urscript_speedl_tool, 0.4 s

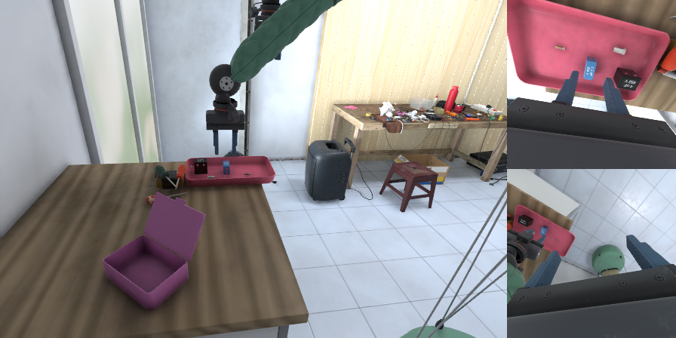R 54 98 1017, 0 100 0, 59 0 81, 110. L -73 353 813, 0 100 0, -99 0 -14, 42. Camera 434, 2 45 89, 100 -4 0

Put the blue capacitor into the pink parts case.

speedl(in_tool([0.000, 0.000, 0.000, 0.00, 0.00, 0.00]), a=5) # right
rq_move(0) # right
speedl(in_tool([-0.003, -0.007, 0.075, 0.00, 0.01, -0.04]), a=5) # left
rq_move(158) # left
